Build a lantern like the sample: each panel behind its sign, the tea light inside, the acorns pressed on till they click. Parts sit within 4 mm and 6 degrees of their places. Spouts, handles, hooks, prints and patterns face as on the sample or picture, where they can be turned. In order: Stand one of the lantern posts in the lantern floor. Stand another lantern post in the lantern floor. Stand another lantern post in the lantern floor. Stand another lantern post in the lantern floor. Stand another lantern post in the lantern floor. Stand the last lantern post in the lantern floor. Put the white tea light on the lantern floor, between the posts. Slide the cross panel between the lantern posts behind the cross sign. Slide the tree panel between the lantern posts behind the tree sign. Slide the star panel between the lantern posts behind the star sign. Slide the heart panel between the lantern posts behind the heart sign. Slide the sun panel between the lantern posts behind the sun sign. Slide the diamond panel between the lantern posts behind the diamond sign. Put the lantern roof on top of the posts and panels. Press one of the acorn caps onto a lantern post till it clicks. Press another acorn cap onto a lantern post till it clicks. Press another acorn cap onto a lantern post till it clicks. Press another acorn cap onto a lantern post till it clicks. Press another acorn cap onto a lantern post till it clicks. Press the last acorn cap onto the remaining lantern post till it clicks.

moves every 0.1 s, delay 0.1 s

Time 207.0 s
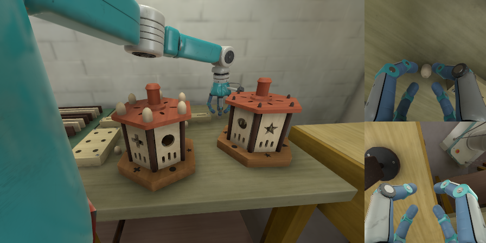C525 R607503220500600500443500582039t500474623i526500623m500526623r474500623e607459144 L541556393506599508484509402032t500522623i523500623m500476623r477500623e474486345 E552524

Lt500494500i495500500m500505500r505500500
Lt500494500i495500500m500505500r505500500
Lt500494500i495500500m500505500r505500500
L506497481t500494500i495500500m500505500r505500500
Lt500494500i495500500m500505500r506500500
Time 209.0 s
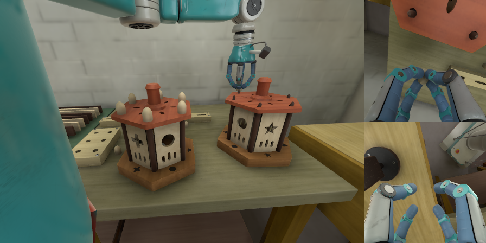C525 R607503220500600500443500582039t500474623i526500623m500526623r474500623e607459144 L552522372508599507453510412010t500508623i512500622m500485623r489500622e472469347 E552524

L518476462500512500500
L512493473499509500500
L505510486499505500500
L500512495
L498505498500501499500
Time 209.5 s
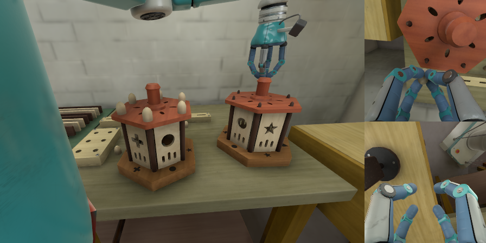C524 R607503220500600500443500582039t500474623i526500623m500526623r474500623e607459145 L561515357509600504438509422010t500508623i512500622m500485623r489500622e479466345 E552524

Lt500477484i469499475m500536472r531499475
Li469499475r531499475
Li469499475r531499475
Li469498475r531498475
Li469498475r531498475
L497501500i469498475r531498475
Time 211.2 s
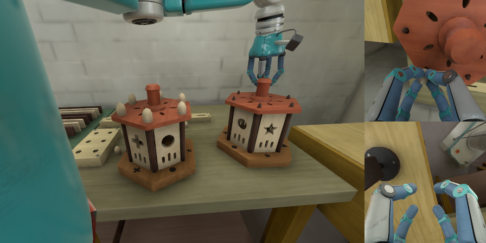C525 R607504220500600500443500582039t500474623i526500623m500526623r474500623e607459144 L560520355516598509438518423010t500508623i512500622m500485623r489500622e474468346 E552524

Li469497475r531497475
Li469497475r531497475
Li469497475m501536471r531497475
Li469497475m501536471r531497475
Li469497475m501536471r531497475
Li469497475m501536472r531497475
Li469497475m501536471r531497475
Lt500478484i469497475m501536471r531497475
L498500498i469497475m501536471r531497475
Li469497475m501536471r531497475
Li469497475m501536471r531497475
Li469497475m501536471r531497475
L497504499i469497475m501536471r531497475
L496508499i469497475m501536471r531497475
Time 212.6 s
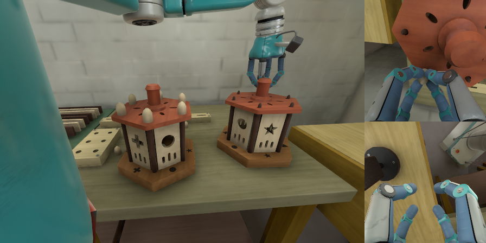C525 R607504220500600500443500582039t500474623i526500623m500526623r474500623e607459144 L560520354516598509438517423010t500509623i512500622m500485623r489500622e474468346 E552524

L496510499i469497474m501536471r531497475
L497509499i469497474m501536471r531497475
L497510499t500478485i469497475m501536471r531497475
Li469497475m501536471r531496475
Li469496475m501536471r531496475
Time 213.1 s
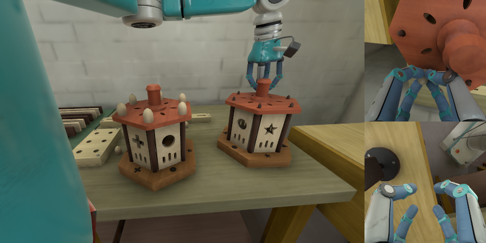C524 R607504220500600500443500582039t500474623i526500623m500526623r474500623e607459145 L560522355518598510438519424011t500508623i512500622m500484623r489500622e473470347 E552524

Li469496475m501536471r531496475
Lt500482488i474498481m501531478r526498481
L497506499t500493496i489499494m500513493r511499494
L498504500t500501500i501500500m500499500r499500500
L499503500t500502500i502500500m500499500r498500500
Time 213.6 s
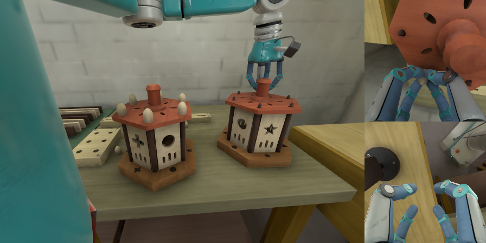C524 R607504220500600500443500582039t500474623i526500623m500526623r474500623e607459145 L560522355517598509438518423012t500509623i512500622m500483623r488500623e473470347 E552524

L498502499t500503500i502500500m500498500r497500500
L497492498t500504500i503500500m500497500r497500500
L497479498t500513500i511500500m500491499r489500500
L495470499501502501500m500492499r491500500
L490469500502505502500i506500501m500497500
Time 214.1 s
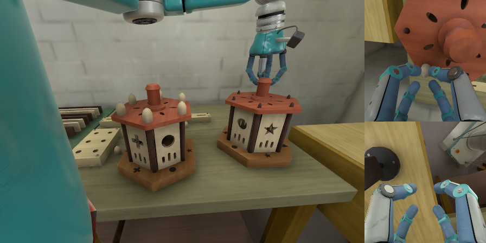C525 R607503220500600500443500582039t500474623i526500623m500526623r474500623e607459144 L560516354516598509438518424028t500518623i519500622m500477623r481500623e474468346 E552524

L481481503503510503500i502500501
L471498507503515504500m500502500
L467509508504517505500
L467513508504517505500
Re504507514 L468514508504517506500e494505502
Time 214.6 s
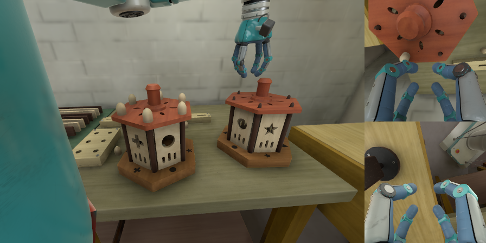C525 R607503220500600500443500582039t500474623i526500623m500526623r474500623e607459144 L548512358512599512420517442034t500524623i524500623m500476623r477500623e465464349 E552524

L469515508503516506500e494504501
L470516507503516506500
L469516507503517506500
L470517508503517506500
L470518508503517506500
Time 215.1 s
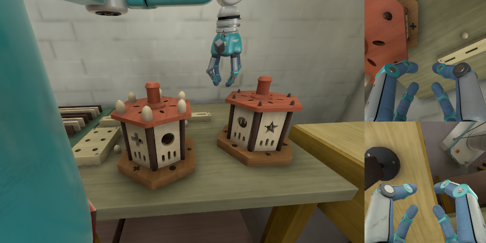C525 R607502220500600500443500582039t500474623i526500623m500526623r474500623e607459145 L531519363505599516405510472034t500524623i524500623m500476623r477500623e452463351 E552524

L471518507502517506500
L471519507502516506500
L471521507502516507500
L472522507502517507500
L476523506501517506500
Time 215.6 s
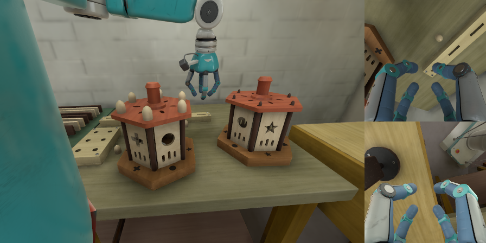C525 R607502220500600500443500582039t500474623i526500623m500526623r474500623e607459145 L516529367499598519400498504034t500524623i524500623m500476623r477500623e441464351 E552524

L477526506501517507500
L480529505501516507500
L484530504501516507500
L490528502501512505500
L495524501501508503500
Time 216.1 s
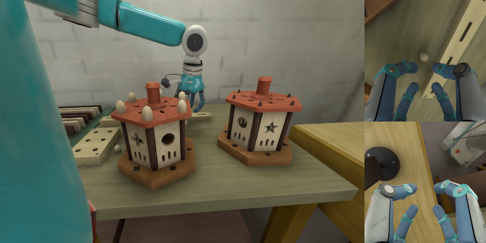C525 R607503220500600500443500582039t500474623i526500623m500526623r474500623e607459145 L506544371493597522407485534034t500524623i524500623m500476623r477500623e436468351 E552524

L498515500
L499506499
L499501499500500500500
hold
L498500499500501500500t500497500i497500500m500503500r502500500
L496502501499506500500t500498499i496500499m500504499r504500499
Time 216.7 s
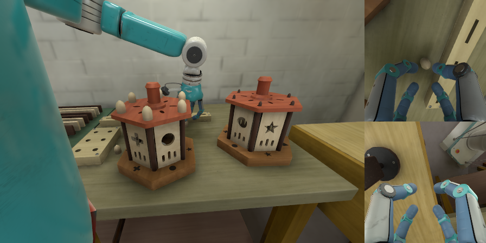C525 R607503220500600500443500582039t500474623i526500623m500526623r474500623e607459145 L506549371492597523409483539034t500524623i524500623m500476623r477500623e437471351 E552524

L494504502498513499500t500490496i485500494m500515494r514500494
L493506503498515499500t500499500i498500500m500502500r501500500e508504501
L493508502498514500500t500494498i490500496m500510496r509500497
L495510502499509500500t500503502i505500503m500495503r496500503
L496513500499503500500t500499500i498500500m500502500r502500500
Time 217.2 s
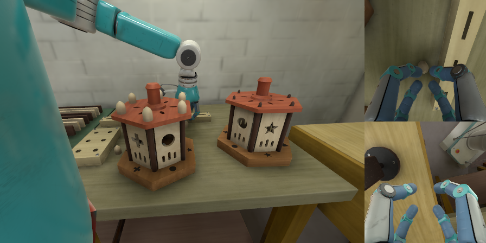C525 R607503220500600500443500582039t500474623i526500623m500526623r474500623e607459145 L504552372497598521419485557020t500518621i515500621m500484621r484500621e434471350 E552524

L498513500t500503502i506500503m500494503r495500503
L499512500
L498508499
hold
Lr499500500
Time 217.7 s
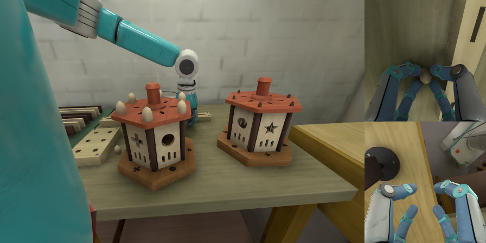C525 R607503220500600500443500582039t500474623i526500623m500526623r474500623e607459145 L503558372497598520421485559025t500519623i519500623m500481623r481500623e435473350 E552524

hold
Lt500497500i497500500m500504500r504500500
Lt500495500i495500500m500505500r505500500
Li495500500m500505500r505500500
Lt500495500i495500500m500506500r506500500
Lt500495500i495500500m500506500r506500500
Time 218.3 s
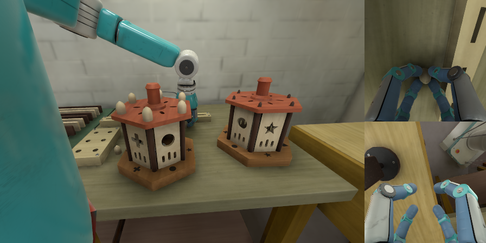C525 R607503220500600500443500582039t500474623i526500623m500526623r474500623e607459145 L503558372497598520421485559017t500515623i515500623m500485623r485500623e435473351 E552524

Lt500497500m500504500r501500500
Lt500492495i487500492m500513492r513500492
Lt500483489i474500482m500526482r526500482
Lt500476482i466500472m500534471r534500472
Lt500478484i468500474m500533473r533500474
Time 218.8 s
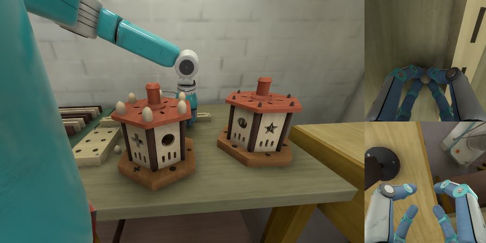C525 R607503220500600500443500582039t500474623i526500623m500526623r474500623e607459145 L503558372497598520421485559011t500512622i512500623m500488623r488500623e435473350 E552524

Lr532500474
Lm500532474
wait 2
L498500499
L498493499
L499483499
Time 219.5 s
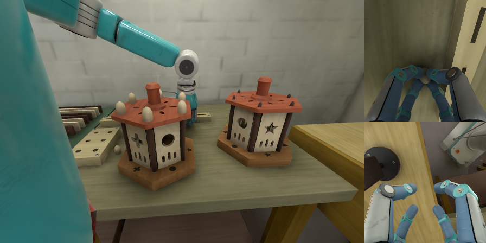C525 R607503220500600500443500582039t500474623i526500623m500526623r474500623e607459145 L503557372497598520421485559010t500512622i512500622m500488623r488500622e434473350 E552524

L501471499500499500500
L505461498500498500500
L513456497500498500500
L522456496500497500500
L530461495500497500500
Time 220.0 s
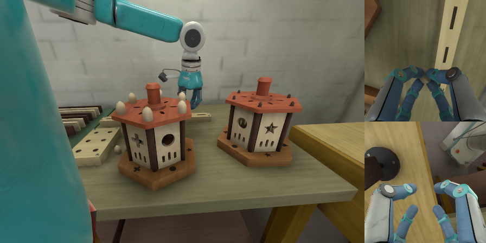C525 R607503220500600500443500582039t500474623i526500623m500526623r474500623e607459145 L508538372496598520419485557010t500512622i512500622m500488623r488500622e434467350 E552524

L535467493500498500500
L539471490500498499500e556499501
L542475488500497499500
L543478485500497500500
L543480482500498500500
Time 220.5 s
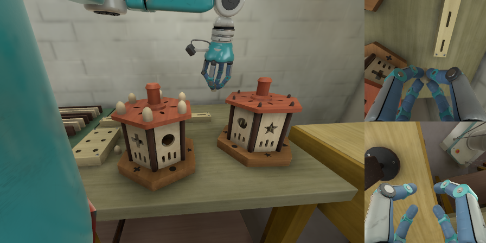C525 R607503220500600500443500582039t500474623i526500623m500526623r474500623e607459145 L530521367496598520416485553010t500512622i512500622m500488623r488500622e452463351 E552524

L542480480500498499500
L541481477500497499500
L539481475500497500500
L538482472500498500500
L537486469500498499500
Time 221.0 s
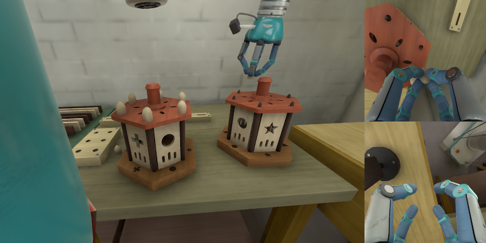C525 R607503220500600500443500582039t500474623i526500623m500526623r474500623e607459144 L553510355494598520414485549010t500512622i512500622m500488623r488500622e476460345 E552524

L536490468500498499500e556499466
L532503469500497500500
L526516472
L514523481
L503523492499499499500
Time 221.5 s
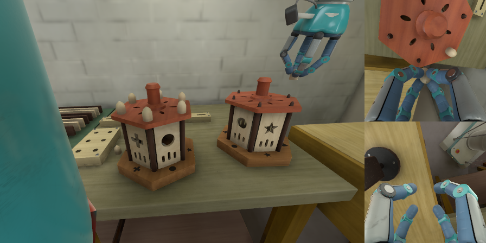C524 R607503220500600500443500582039t500474623i526500623m500526623r474500623e607459145 L572511339493598520412485546010t500512622i512500622m500488623r488500622e497460333 E552524

L497515497499500500500
hold
Lt500479486m500533473r531500475
hold
hold
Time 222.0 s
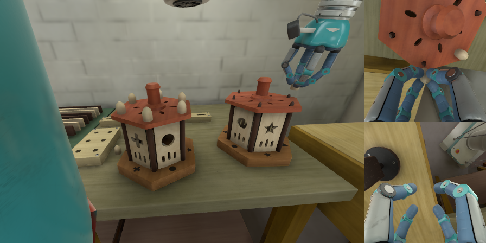C524 R607503220500600500443500582039t500474623i526500623m500526623r474500623e607459145 L572516339493598519412485545010t500512622i512500622m500488623r488500622e498463332 E552524

L497501496
L496503497500501499500
L492508499500500497500
L491511500500500497500
L494509499
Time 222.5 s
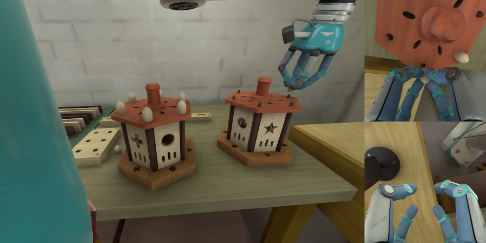C524 R607503220500600500443500582039t500474623i526500623m500526623r474500623e607459145 L571518340495598519411487544010t500512622i512500622m500488623r488500622e496464333 E552524

L497508498
L497509498
L496510499
L496511499
L496512499
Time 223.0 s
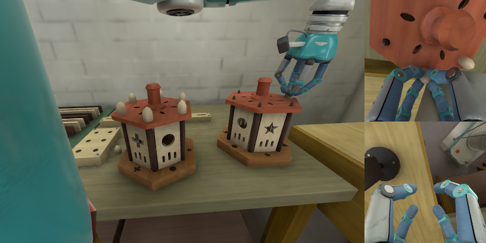C524 R607503220500600500443500582039t500474623i526500623m500526623r474500623e607459145 L570521340496598520411488545010t500512622i511500622m500488623r488500622e495466335 E552524

L496512499
hold
hold
L497507500t500487493i481500488m500520488r520500488
L498504500t500499499i498500499m500502499r502500499
Lt500501500i501500500m500499500r499500500
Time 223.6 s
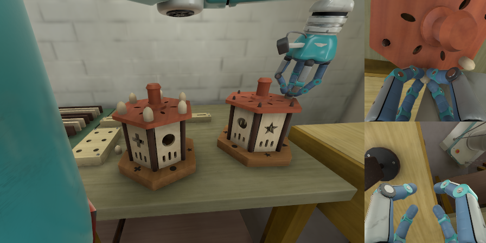C524 R607503220500600500443500582039t500474623i526500623m500526623r474500623e607459145 L571521340496598520411488545011t500512622i511500622m500488623r488500622e495466335 E552524

L497502499t500502500i503500500m500498500r498500500
L497492498t500503500i504500500m500497500r497500500
L496479498t500507500i507500500m500492500r493500500
L493465500t500511500i512500500m500488500r488500500e512485489
L488458502499500499500i511500501m500490500e507480492
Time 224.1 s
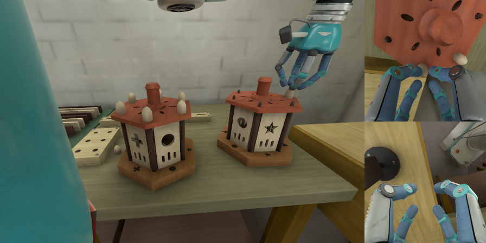C525 R607503220500600500443500582039t500474623i526500623m500526623r474500623e607459144 L570515340496598519411487545023t500518622i517500622m500482623r482500623e495464334 E552524

L475465509498499499500t500506501
L462480515497499499500
L454494520
L451506520498500499500
L452512517498500499500
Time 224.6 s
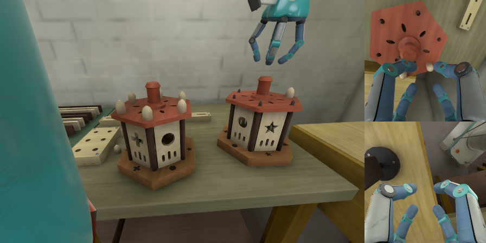C525 R607502220500600500443500582039t500474623i526500623m500526623r474500623e607459144 L554502348497599516411490544039t500526623i526500623m500474623r473500623e481456342 E552524

L452515516498499500500
L452516515497499500500
L452517514
L451517513498499500500e470506504
L451517512498499499500
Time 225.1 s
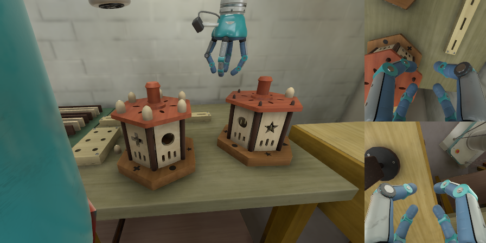C525 R607502220500600500443500582039t500474623i526500623m500526623r474500623e607459145 L528511357498599512410493544039t500526623i526500623m500474623r473500623e454459350 E552524

L451517511498499499500
L450517510498499500500
L450516508497500500500
L450516507497500499500
L450517506498499499500
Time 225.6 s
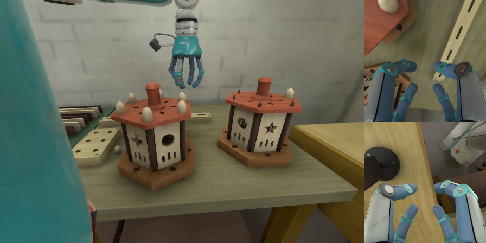C525 R607503220500600500443500582039t500474623i526500623m500526623r474500623e607459144 L501520363499600508410496543040t500526623i526500623m500474623r473500623e427458348 E552524

L450518505498499500500
L450519504498500500500
L451521503498500499500
L453524502498499499500
L456528501498499500500
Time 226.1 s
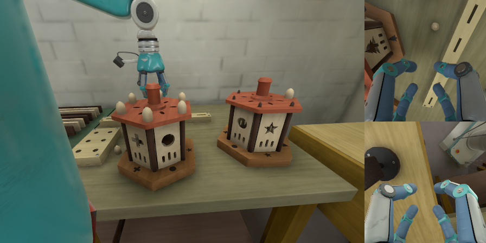C525 R607503220500600500443500582039t500474623i526500623m500526623r474500623e607459145 L475530365500600504409498542040t500526623i526500623m500474623r473500623e407452338 E552524

L464535500498499500500
L473538500
L484534500499500500500
L493526500
L497514500
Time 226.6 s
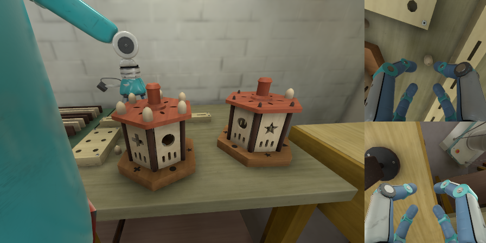C525 R607503220500600500443500582039t500474623i526500623m500526623r474500623e607459145 L461547365500600501409500541040t500526623i526500623m500474623r473500623e403451334 E552524

hold
hold
L495509501t500495500i496500500m500504500r503500500
L492518503m500505500r504500500
L493521503499500499500t500494500i495500500m500505500r504500500
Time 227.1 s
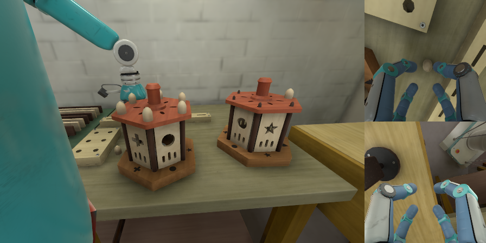C524 R607503220500600500443500582039t500474623i526500623m500526623r474500623e607459145 L460552366500600501409500541036t500524623i525500623m500475623r474500623e403453336 E552524

L496518501t500494500i495500500m500505500r504500500
L498511500t500495500i495500500m500505500r504500500
L499504500501500500500t500494500i495500500m500505500r504500500
Lt500494500i495500500m500505500r504500500
L498501499t500494500i495500500m500505500r504500500
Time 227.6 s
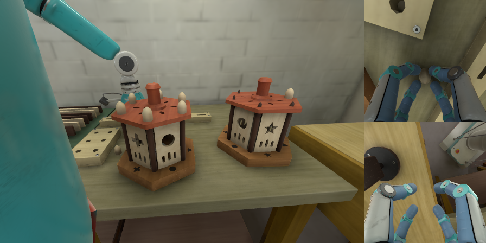C524 R607503220500600500443500582039t500474623i526500623m500526623r474500623e607459145 L459558367501600500409500541020t500515623i518500623m500482623r480500623e405456338 E552524

Lt500494500i495500500m500505500r504500500
Lt500499500i495500500m500501500r504500501
Lt500500499i495500500r505500500
Lr505500500
Lt500497499i497500499m500504499r502500499
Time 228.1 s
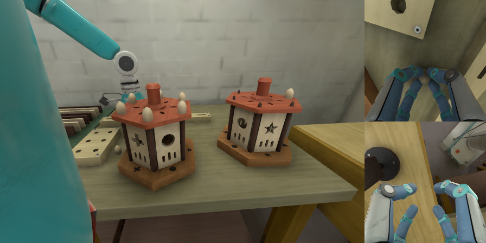C524 R607503220500600500443500582039t500474623i526500623m500526623r474500623e607459145 L459557367501600501409500541016t500513624i513500624m500484624r485500624e405456337 E552524

L498501500t500487494i484500491m500518491r515500492
L498493500t500479487i472500480m500529481r527500481
L498483499t500475482i466500471m500535472r534500473
L500471498t500482486i473500477m500529477r529500477
L504459499t500484488i475500480m500522483r522500483
L512455498t500483488i474500479m500523482r523500482
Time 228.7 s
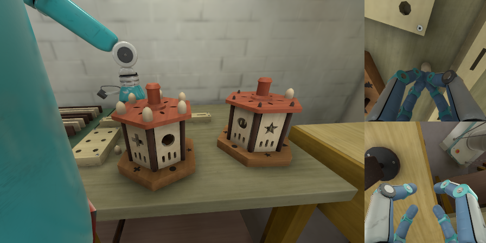C525 R607503220500600500443500582039t500474623i526500623m500526623r474500623e607459145 L460550366501600501409500541000t500504620i506500620m500494619r494500619e403452335 E552524

L515464497t500501503i500500503m500497504r498500504
L507483498m500498504
Lt500499502i498500502m500499503r500500503
Lt500496500i495500500m500503501r504500500
L498502500m500505500r506500500
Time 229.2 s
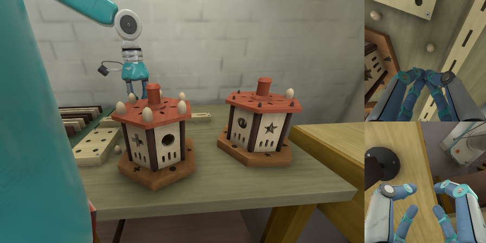C525 R607503220500600500443500582039t500474623i526500623m500526623r474500623e607459145 L465535366501600500409500541002t500507624i508500624m500491623r490500624e401448332 E552524

R498501498 L497503499500502500500t500506499i504500498m500496499r497500499
L492511500500506500500t500514499i513500498m500487499r488500499
L487519501500511500500t500518499i518500498m500481499r482500498
L485524502500515500500t500515500
L486526503500515500500r490500500
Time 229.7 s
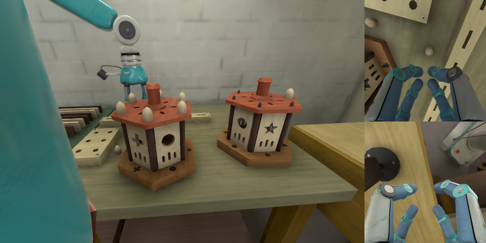C524 R607503220500600500443500582039t500474623i526500623m500526623r474500623e607459144 L463539366501600500413500549022t500518624i517500623m500483623r483500623e401449333 E552524

R498500500 L491525502501511500500
L496520500500506500500
L498511500
hold
L498501499501500500500
